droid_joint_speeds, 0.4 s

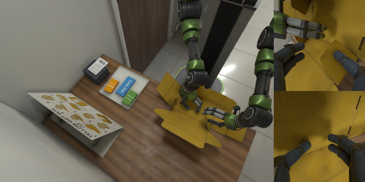R joints -35 14 65 -17 -76 -52, 494 84 31, 15 47 -87, -13 88 45, 34, tips 0 -26 145, 12 25 147, -12 25 147. L joints 13 10 72 16 -82 -104, 518 171 87, 4 -83 -56, 4 56 -83, 58, tips 0 38 145, 12 -37 146, -12 -37 146. Torso joints 835. Base. Camera 930 103 979, -34 -32 -88, -55 83 -9

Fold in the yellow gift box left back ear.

[0.00, 0.00, 0.00, 0.00, 0.00, 0.00, 0.58, 0.000, 0.000, 0.000, 0.000, 0.000, 0.000, 0.000, 0.000, 0.000, -0.09, 0.09, -0.23, 0.01, 0.17, 0.05, 0.54, 0.000, 0.003, 0.001, 0.000, 0.000, 0.000, 0.000, 0.000, 0.000, 0.000, 0.000, 0.000, 0.000]
